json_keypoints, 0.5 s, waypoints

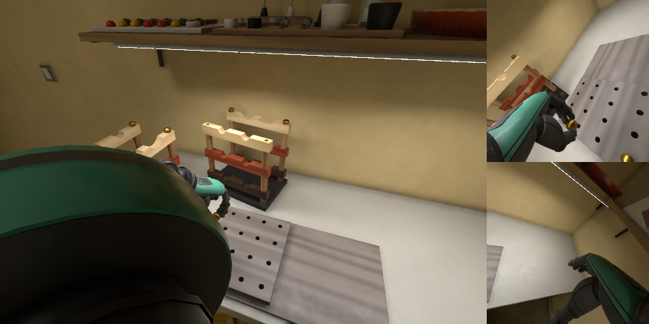R 464 -92 423, 0 0 -100, 100 0 0, 96, tips 15 -12 123, 21 106 124, 4 106 125, -13 107 122, -28 104 102. L 251 500 143, 5 1 -100, -100 -2 -5, 15, tips 15 -31 123, 24 -61 125, 6 -60 125, -10 -42 56, -22 -42 51. Base. Head 56 33. Camera 58 74 617, 47 69 -55, 82 -57 -1
{"right": {"points": [464.1, -92.0, 543.3, 406.0, -91.8, 423.3, 522.0, -91.8, 423.2], "thumb": [14.9, -12.0, 123.1], "index": [21.1, 105.6, 124.2], "middle": [3.9, 106.3, 125.3], "ring": [-12.5, 106.7, 121.6], "little": [-28.1, 104.4, 102.2]}, "left": {"points": [245.0, 498.8, 262.8, 234.1, 500.1, 142.0, 268.5, 500.8, 143.9], "thumb": [15.3, -31.0, 123.5], "index": [24.2, -60.6, 125.4], "middle": [5.8, -60.4, 124.7], "ring": [-10.5, -42.1, 56.4], "little": [-22.1, -42.1, 51.3]}, "base": [0.0, 0.0, 0.000], "head": [0.969, 0.570]}

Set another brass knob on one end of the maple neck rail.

{"right": {"points": [464.2, -92.2, 543.2, 406.1, -92.0, 423.3, 522.1, -92.0, 423.2]}, "left": {"points": [305.9, 639.1, 374.6, 310.7, 643.9, 254.4, 329.6, 650.9, 257.2], "thumb": [16.5, -45.1, 119.3], "index": [22.6, -52.4, 122.9], "middle": [6.3, -54.9, 122.0], "ring": [-10.7, -42.3, 56.3], "little": [-21.5, -41.7, 51.4]}, "base": [0.1, -0.2, 0.000]}
